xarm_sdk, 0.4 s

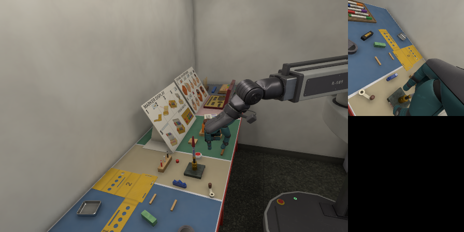R 577 304 990, 0 -3 -100, 96 29 -1, 16, tips 15 22 122, 15 70 123, 6 36 87, -9 31 78, -18 32 70. Base. Camera 506 902 1413, 32 -84 -43, -95 -31 -9
arm.set_servo_cartesian([577.2, 304.5, 990.0, -179.2, 1.7, 106.7])
arm.set_gripper_position(148)
arm.move_thumb(15.1, 21.9, 122.1)
arm.move_index(14.8, 70.0, 123.0)
arm.move_middle(6.4, 36.2, 87.1)
arm.move_ring(-8.6, 31.5, 78.0)
arm.move_little(-18.4, 32.0, 70.2)
base.move(0.0, 0.0, 0.0)

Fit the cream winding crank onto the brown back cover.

arm.set_servo_cartesian([561.4, 358.8, 902.6, -180.7, 0.2, 93.1])
arm.set_gripper_position(137)
arm.move_thumb(14.4, 23.7, 121.9)
arm.move_index(14.8, 72.0, 122.8)
arm.move_middle(6.4, 35.9, 87.3)
arm.move_ring(-8.6, 31.4, 77.4)
arm.move_little(-18.2, 32.3, 71.1)
base.move(-0.1, -0.1, 0.0)
